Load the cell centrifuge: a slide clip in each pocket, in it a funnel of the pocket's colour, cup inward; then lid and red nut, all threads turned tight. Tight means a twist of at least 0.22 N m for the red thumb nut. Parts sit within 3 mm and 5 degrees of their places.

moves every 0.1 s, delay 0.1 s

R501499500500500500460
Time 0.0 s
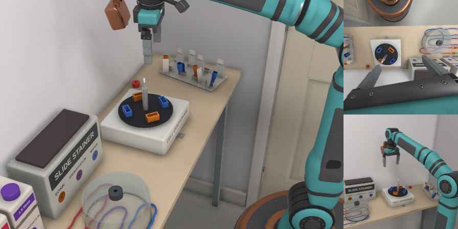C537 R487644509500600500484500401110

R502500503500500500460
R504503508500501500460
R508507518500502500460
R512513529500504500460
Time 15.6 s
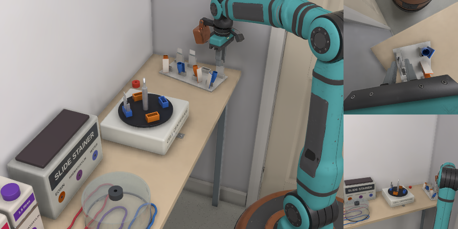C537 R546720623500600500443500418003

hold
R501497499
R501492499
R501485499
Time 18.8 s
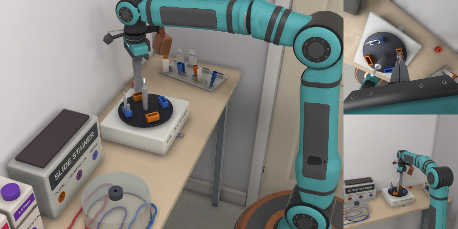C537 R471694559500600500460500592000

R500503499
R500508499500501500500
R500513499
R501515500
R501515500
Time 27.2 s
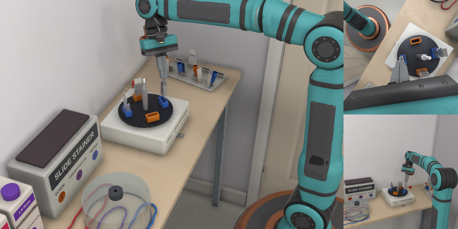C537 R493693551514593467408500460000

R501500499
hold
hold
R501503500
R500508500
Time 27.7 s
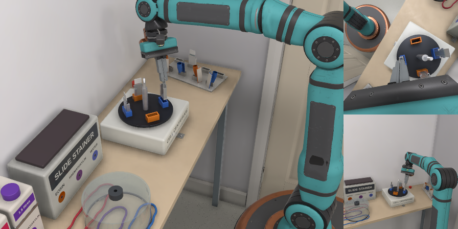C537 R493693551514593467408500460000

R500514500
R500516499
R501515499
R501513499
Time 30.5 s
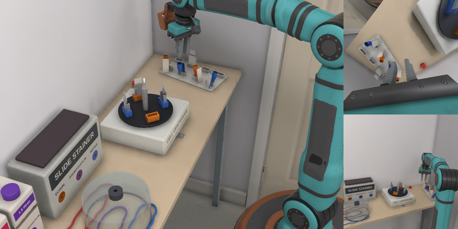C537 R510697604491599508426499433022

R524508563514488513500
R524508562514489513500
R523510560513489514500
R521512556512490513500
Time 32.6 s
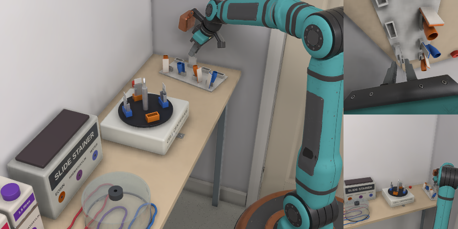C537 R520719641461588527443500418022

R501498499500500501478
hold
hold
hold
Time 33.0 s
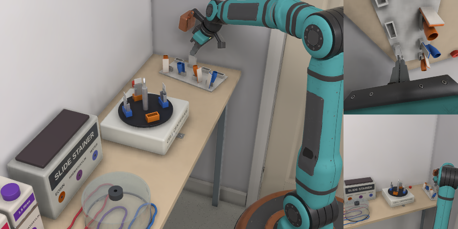C537 R520719641461588527443499418000

R500497499
R500492499
R500485499
R501471498
R500458495500499500500
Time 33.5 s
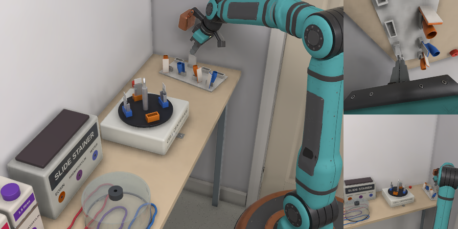C537 R520717641461588527443500418000

R496450484500496500500
R491451471500493500500
R486460456500489500500
R483470445500486500500
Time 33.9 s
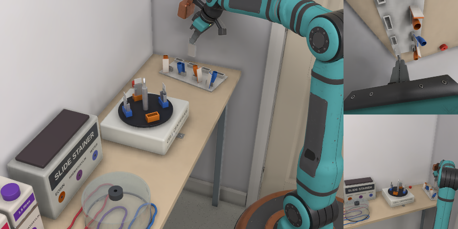C537 R518700635460588525447500415000

R480477439500484500500
R479480437500484500500
R479481437500484500500
R480481437500484500500
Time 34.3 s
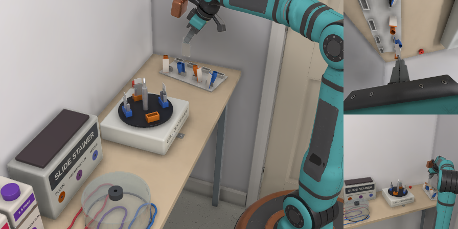C537 R511692614456588517464500407000

R480481437500483500500
R480482436499483501500
R480482436499483501500
R480481436499484501500
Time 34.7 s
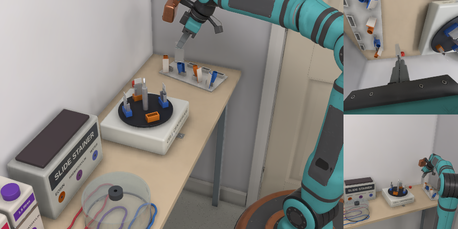C537 R505687595454588510481501402000

R480481437499484500500
R480481437500484500500
R480482437500483500500
R480481436500483501500
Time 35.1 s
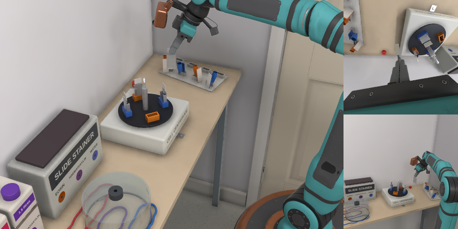C537 R498681573453588500500500400000

R480481436499483500500
R480482437499484500500
R481487437499484500500
R482496439499484501500
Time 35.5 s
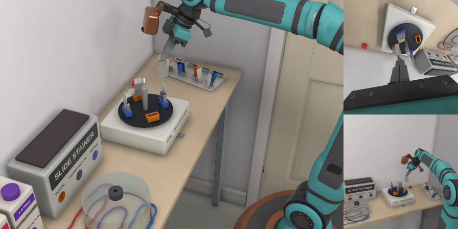C537 R490674548455589490522501403000

R484513447499486501500
R487530458499489501500
R492543473499493500500
R496547485
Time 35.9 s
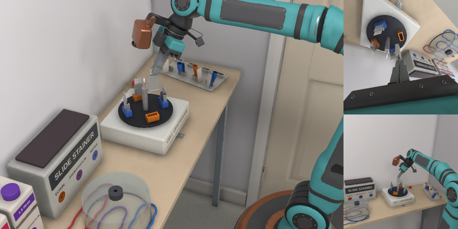C537 R485679531456588483537501407000

R499539495
R500527498
R501513499
hold
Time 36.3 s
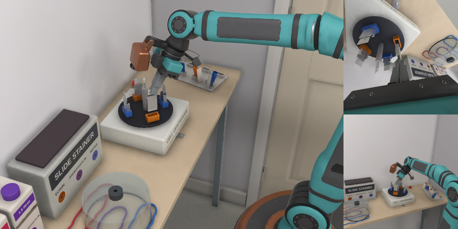C537 R484692529457588482539500408000

hold
hold
R500503500
R500508501
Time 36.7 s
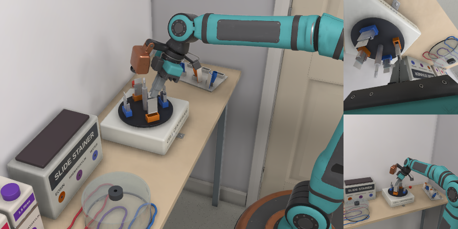C537 R484693528457588481539500408000

R501514501
R501516500
R501516499
R501513499
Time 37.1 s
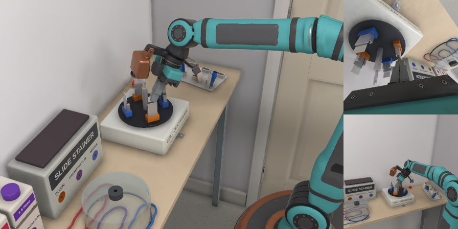C537 R484699529457588481539500408000

R501508500
hold
hold
R501501500500500500515
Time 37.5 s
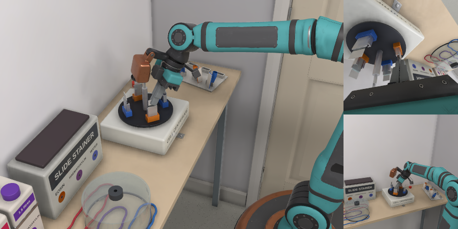C537 R484701529456588481539500408000

hold
hold
hold
hold
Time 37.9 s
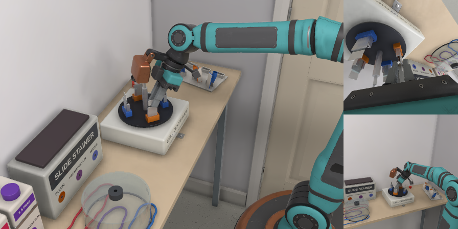C537 R484701529456588481539500408015

R503494500
R506488501
R509478503
R511471505501500499500
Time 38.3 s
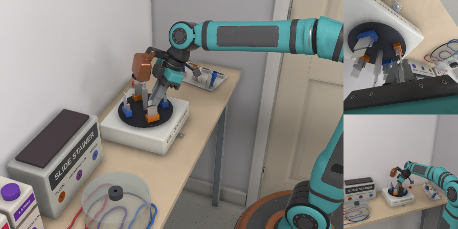C537 R485699529456588481539500408015

R511472511501503498500
R511479519502506496523
R513492531502512494500
R517502543502516491500
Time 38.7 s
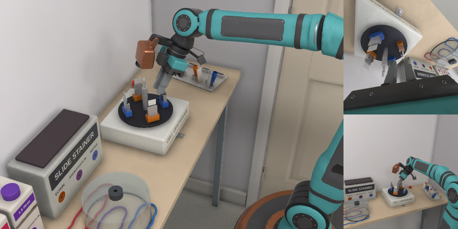C537 R489690535459590486533500406038

R522509552502520489500
R525511557502522488500
R526512559502523487500
R526512560501523487500
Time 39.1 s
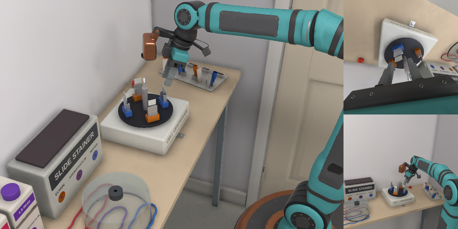C537 R496694552468595495512499401038

R526512560500523486500
R526512560500523486500
R527512559499523486500
R527512558498523487500
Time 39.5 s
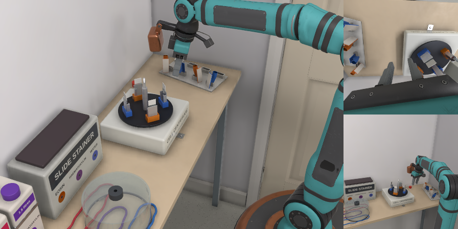C537 R505699576485599502480499402038

R527511557496523487500
R527511557496523488500
R526511556495523488500
R525511555494523488500
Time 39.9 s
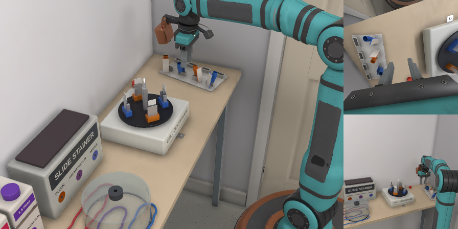C537 R513702594498600499457499410038

R524513553493522489500
R522516548493520490500
R518522537495516493500
R513528525497511495500
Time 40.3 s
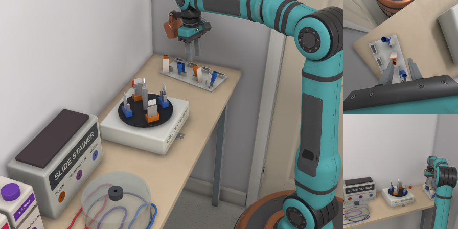C537 R521709614510599489433498426038

R507527512
R503521505499502498500
R501511500
R501504499500500500500
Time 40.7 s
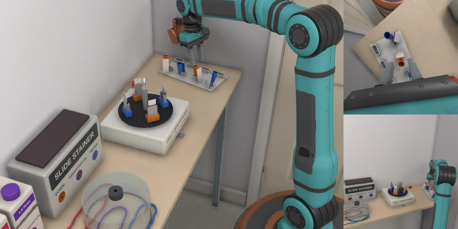C537 R523717617512598486429499429038

R501500499
hold
hold
R501501499501501500500
R501505498
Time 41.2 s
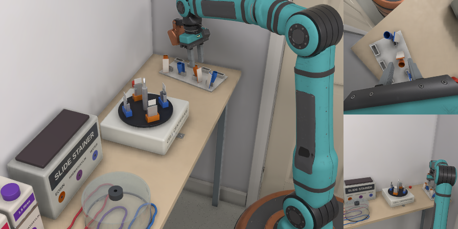C537 R523717617512598487429499429038

R502511497501501500500
R502516496
R503516497
R502512497
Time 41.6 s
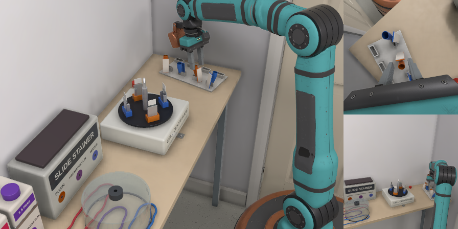C537 R523721617512598487429500430038

R502506498
R501502498501500500462
R501499499
hold
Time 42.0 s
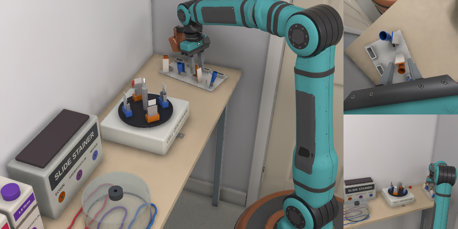C537 R524725616512598488429500430024

hold
R500497499
R500492500
R499484500
R499470501
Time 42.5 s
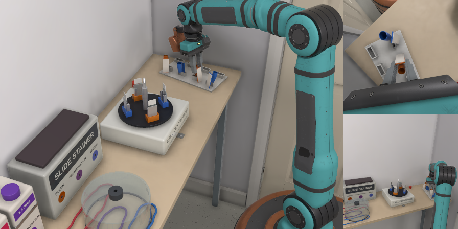C537 R524724616512599488429500430023

R497457499500498500500
R493451493500490501500
R487452485500480501500
R480462475501467502500
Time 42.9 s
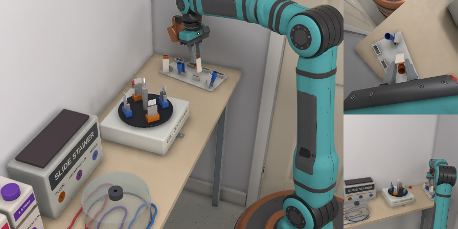C537 R522712616512599489431500428023

R474472469501458502500
R470479464501452503500
R469482462501450503500
R468483462500450504500
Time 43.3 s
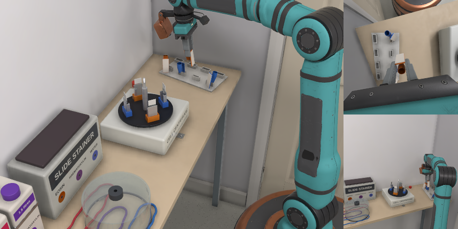C537 R514700606514599496471500404023

R468483461500450504500
R468482461499450503500
R467482461498449503500
R467482461498449503500
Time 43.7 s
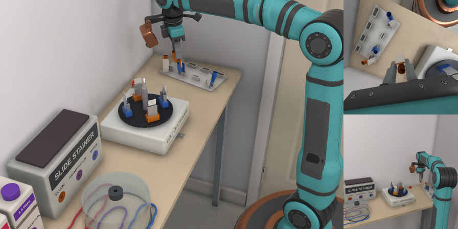C537 R501694591510599505539500408023

R467483461497449503500
R468483460497450503500
R468483460497450502500
R468482459497450502500
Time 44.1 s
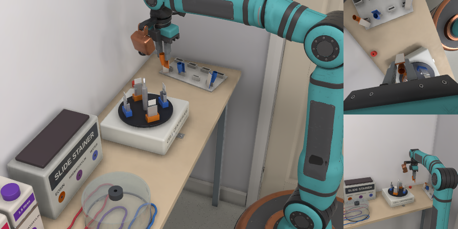C537 R491689579504600506581500442023

R468482459496450501500
R469483461496451500500
R471485464497455500500
R477491470497463500500
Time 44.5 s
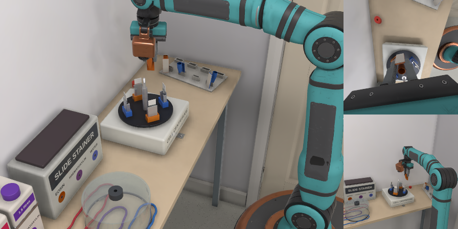C537 R478682564500600502600500507023

R484497477498472500500
R491505486499483500500
R496510493499491500500
R499509497
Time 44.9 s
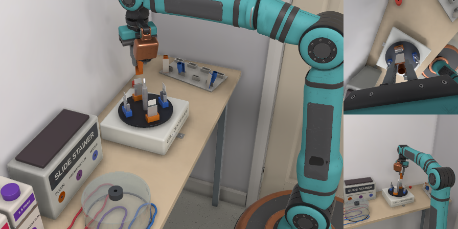C537 R473682556500600500593500537023

hold
hold
hold
R501505500
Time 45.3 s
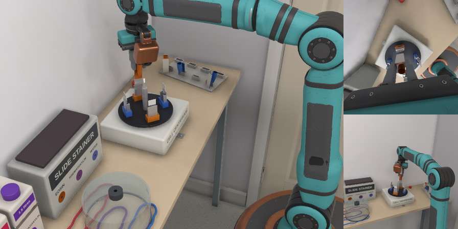C537 R472684556500600500592500540023

R500511500
R500519501
R499522502
R500522502
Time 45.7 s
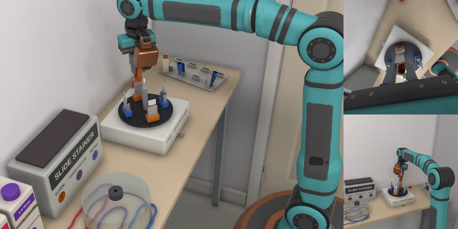C537 R472690556500600500592500540023

R500519501
R501518499
R501518499
R501519499
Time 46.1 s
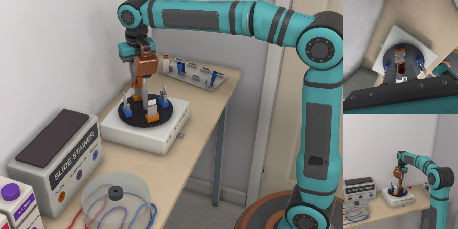C537 R472696557500600500592500540023

R500521500
R500521499
R500521499
R501519499
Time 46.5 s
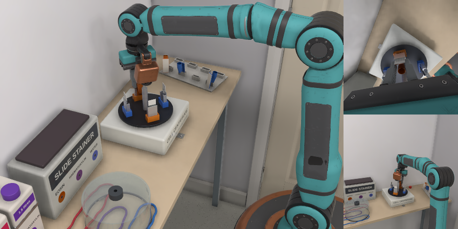C537 R472704557500600500592500540023

R501516499
R501515500
hold
hold
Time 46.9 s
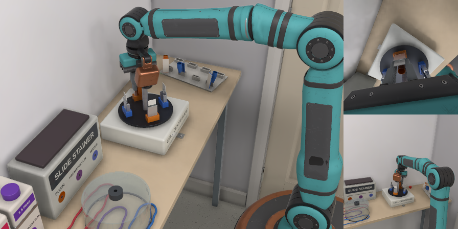C537 R472705557499600501592500540023

R501511500
R501508500
R501504500
R501500500499500500510
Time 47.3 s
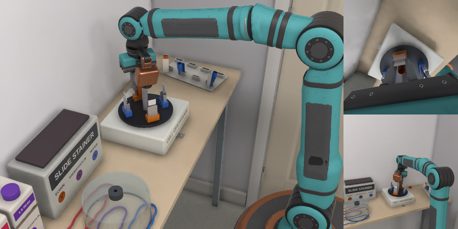C537 R472705557500600500592500540023

hold
hold
hold
R501496499
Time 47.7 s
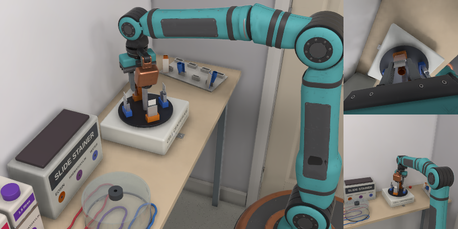C537 R472705557500600500592500540033

R501492499
R501485499
R501472499
R502462499
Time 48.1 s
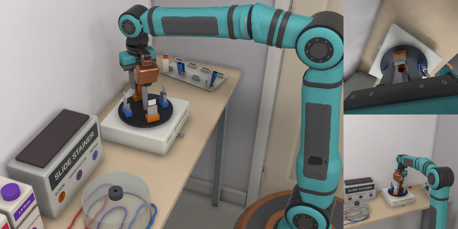C537 R472701557500600500592500540033

R506462503500503500500
R513470507499508500504
R524486515498516499500
R534499523498523499500
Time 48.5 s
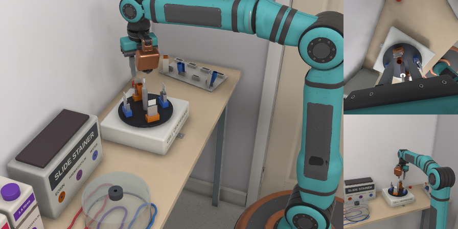C537 R474691558500600499594501534037

R544508530497529499500
R550512533497533500500
R553513535496535500500
R553513535496536500500
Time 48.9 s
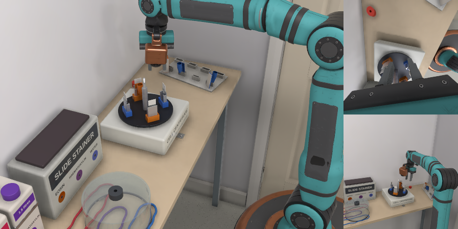C537 R489694569499600495600501499037

R553513536496536501500
R553513536497535501500
R553512536498535501500
R552513536497535501500
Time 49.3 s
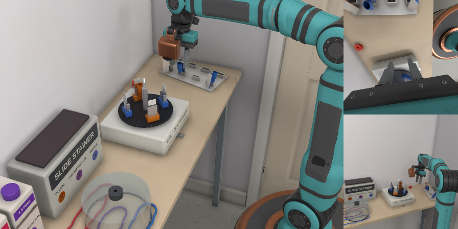C537 R510699584494599491588500452037

R552514536497536502500
R552514536498536503500
R551514535499534503500
R547516533499532502500
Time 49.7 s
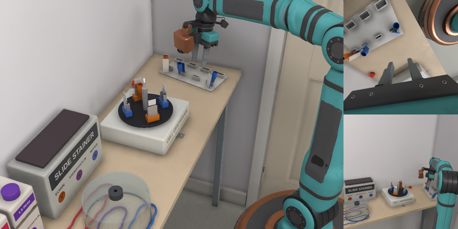C537 R526704596488599490563500423037

R537523527499525502500
R526530519500518501500
R514529510
R506522504501504500500
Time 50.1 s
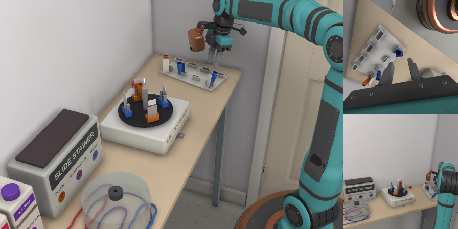C537 R538714605483598493537500407037

R502512500
hold
hold
hold
